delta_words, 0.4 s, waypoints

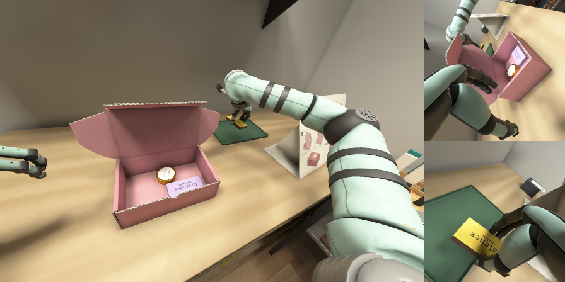R 153 271 527, -8 98 20, 84 -4 55, 34, tips 13 15 104, 17 62 105, 4 62 105. L -276 222 129, 0 95 32, -82 19 -55, 61, tips 12 -3 104, 18 -76 105, 3 -76 105. Base. Head -32 22. Camera 390, 10 60 80, 99 -16 0

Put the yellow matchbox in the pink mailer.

R left 7 up 7 near 111 tipnear 1 ccw 26 close 15t502524494i500483496m500492498 L right 1 away 1 tipaway 0 open 1t500500500i500500500m500500500 B500500500
